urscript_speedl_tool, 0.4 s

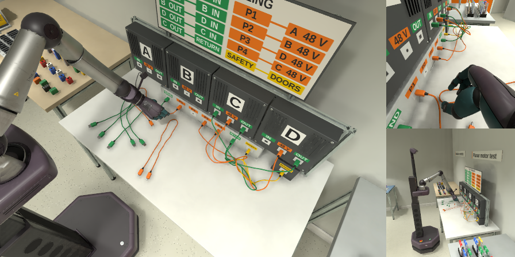R -111 870 692, 43 81 40, 68 0 -73, 15, tips 15 26 125, 15 68 125, 7 43 72, -10 41 65, -22 39 59. Base. Camera 1760, 2 83 56, 100 -3 0

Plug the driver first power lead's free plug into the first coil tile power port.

speedl(in_tool([-0.046, -0.039, -0.016, -0.36, -0.01, 0.52]), a=5)
rq_move(216)
set_thumb([0.000, 0.000, 0.000])
set_index([0.000, 0.000, 0.000])
set_middle([0.000, 0.000, 0.003])
set_ring([0.000, -0.003, 0.001])
set_little([0.000, 0.000, 0.000])
set_base([0.000, 0.000, 0.000])
